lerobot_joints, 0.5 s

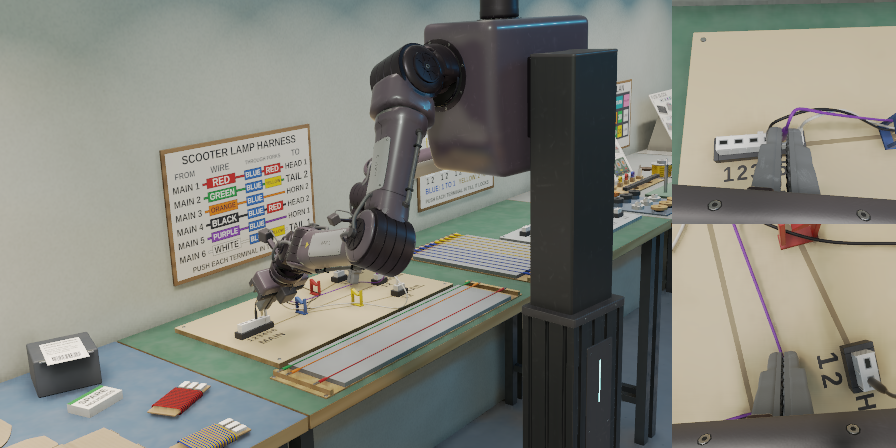R joints 47 8 -47 42 -67 -35 7, 557 -46 812, 1 27 -96, 100 -3 0, 1. L joints -24 32 -6 108 -8 -34 35, 470 286 856, 71 -4 -71, -5 -100 0, 4. Torso joints 838. Base. Camera -939 1242 1442, 75 -62 -24, -65 -76 -5
{"right_j1.pos": 46.9, "right_j2.pos": 8.3, "right_j3.pos": -47.4, "right_j4.pos": 41.5, "right_j5.pos": -66.6, "right_j6.pos": -34.5, "right_j7.pos": 6.7, "right_grip.pos": 1, "left_j1.pos": -24.3, "left_j2.pos": 32.2, "left_j3.pos": -6.1, "left_j4.pos": 108.3, "left_j5.pos": -8.1, "left_j6.pos": -34.3, "left_j7.pos": 35.0, "left_grip.pos": 3, "t1.pos": 837.6, "forward.pos": 0.0, "left.pos": 0.0, "turn_left.pos": 0.0}

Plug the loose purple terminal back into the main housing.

{"right_j1.pos": 47.1, "right_j2.pos": 7.7, "right_j3.pos": -47.6, "right_j4.pos": 41.0, "right_j5.pos": -66.3, "right_j6.pos": -34.7, "right_j7.pos": 6.8, "right_grip.pos": 0, "left_j1.pos": -22.9, "left_j2.pos": 31.6, "left_j3.pos": -6.6, "left_j4.pos": 107.0, "left_j5.pos": -7.9, "left_j6.pos": -34.5, "left_j7.pos": 34.9, "left_grip.pos": 0, "t1.pos": 837.6, "forward.pos": -0.2, "left.pos": 0.0, "turn_left.pos": 0.0}
